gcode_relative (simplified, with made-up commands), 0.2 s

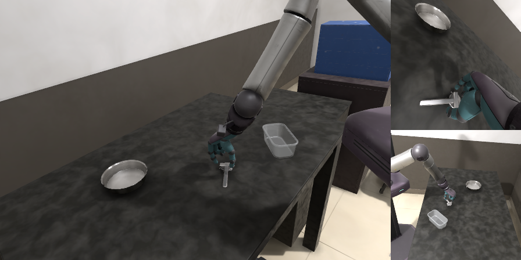R 302 440 39, -10 -11 -99, 66 74 -15, 31, tips 15 15 124, 15 79 125, 7 44 74, -10 40 66, -22 39 60. Camera -364 513 537, 88 1 -48, -4 -99 -9

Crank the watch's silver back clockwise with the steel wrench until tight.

G91 G1 X0.8 Y-0.4 Z-4.4 A0.2 B-0.1 C-0.2 S31.4
